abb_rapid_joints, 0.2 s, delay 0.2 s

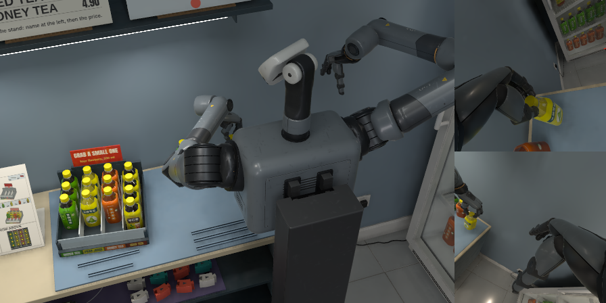R joints 49 130 -42 128 -73 47 -153, 442 -300 496, 0 0 -100, 100 -1 0, 96, tips 17 -13 122, 29 106 123, 6 107 125, -18 107 121. L joints 44 15 -39 67 56 -59 -28, 646 -11 173, 0 0 -100, -44 90 1, 19, tips 17 -29 123, 25 -64 124, 6 -64 124, -13 -40 60. Torso joints 917. Camera -858 414 1476, 73 -19 -66, -28 -96 -3
T_ROB_R: MoveAbsJ [48.5,130.2,-42.4,128.1,-73.2,47.0,-152.6], vmax, fine, tool0;
T_ROB_R: g_MoveTo 96.0;
T_ROB_R: Set_thumb [16.9,-12.7,121.9];
T_ROB_R: Set_index [29.1,106.0,123.5];
T_ROB_R: Set_middle [5.6,107.0,124.6];
T_ROB_R: Set_ring [-18.0,106.8,121.1];
T_ROB_L: MoveAbsJ [44.1,14.9,-39.3,66.8,55.6,-59.2,-28.4], vmax, fine, tool0;
T_ROB_L: g_MoveTo 18.5;
T_ROB_L: Set_thumb [16.8,-28.9,123.0];
T_ROB_L: Set_index [25.1,-64.1,124.4];
T_ROB_L: Set_middle [5.6,-63.7,124.4];
T_ROB_L: Set_ring [-13.3,-40.4,60.4];
Set_torso [917.3];

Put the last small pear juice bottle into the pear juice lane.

T_ROB_R: MoveAbsJ [48.6,130.4,-42.6,128.1,-73.1,46.8,-152.8], vmax, fine, tool0;
T_ROB_R: Set_thumb [16.8,-12.7,121.9];
T_ROB_L: MoveAbsJ [35.8,30.1,-30.5,91.7,60.0,-71.9,-24.8], vmax, fine, tool0;
T_ROB_L: g_MoveTo 3.9;
T_ROB_L: Set_thumb [18.6,-49.2,116.5];
T_ROB_L: Set_index [24.1,-53.0,121.3];
T_ROB_L: Set_middle [5.6,-51.6,119.5];
T_ROB_L: Set_ring [-13.3,-41.4,57.1];
